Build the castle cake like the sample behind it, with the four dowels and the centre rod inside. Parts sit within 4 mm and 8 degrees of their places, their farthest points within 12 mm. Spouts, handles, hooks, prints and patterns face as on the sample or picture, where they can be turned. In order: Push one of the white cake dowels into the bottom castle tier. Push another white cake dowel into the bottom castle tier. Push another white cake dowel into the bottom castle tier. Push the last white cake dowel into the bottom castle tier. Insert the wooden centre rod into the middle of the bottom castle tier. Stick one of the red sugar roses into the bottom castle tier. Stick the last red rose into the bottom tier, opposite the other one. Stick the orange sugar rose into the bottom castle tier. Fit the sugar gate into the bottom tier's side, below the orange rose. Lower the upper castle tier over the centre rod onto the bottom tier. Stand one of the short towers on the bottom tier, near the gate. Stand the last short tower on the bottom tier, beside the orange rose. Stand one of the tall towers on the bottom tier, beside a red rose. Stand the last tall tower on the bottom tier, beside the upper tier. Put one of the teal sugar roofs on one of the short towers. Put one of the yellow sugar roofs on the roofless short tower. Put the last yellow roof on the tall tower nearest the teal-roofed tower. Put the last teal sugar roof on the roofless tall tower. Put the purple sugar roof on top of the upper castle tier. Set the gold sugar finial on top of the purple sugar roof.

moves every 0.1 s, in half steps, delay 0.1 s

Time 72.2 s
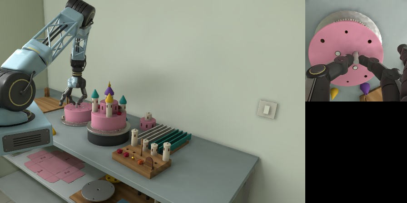C517 R383632645495600500403495475006t500484675i530594677m500513677r470594677e416494557

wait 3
Rt500510496m500482492
Rt500501500m500499500
Rt500499500m500501500
hold
Rt500499500
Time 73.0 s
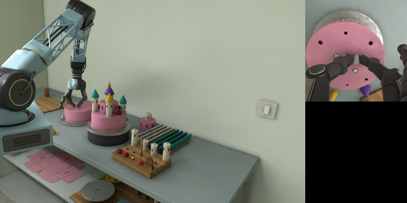C517 R383634645495600500403495475010t500482676i530594677m500516678r470594677e416495557

Rt500499500m500500499
Rt500497500m500502500
Rt500497500
Rm500502500
Rt500499500i500510495m500502500r500510495
R500496500i500517491r500517491
R500490500i500519489r500523486
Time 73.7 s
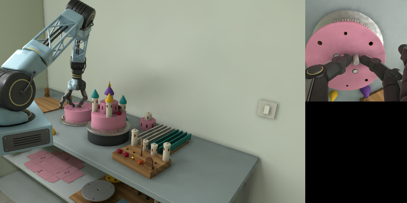C517 R383634645495600500403495475016t500479676i530602673m500518678r470602673e416495557

R502480500i500516489r500519487
R502470498t500499500i500513490m500501500r500512490
R500470498i500511491r500508493
R498478498
R502486502500500498500t500503500m500497500r500504497
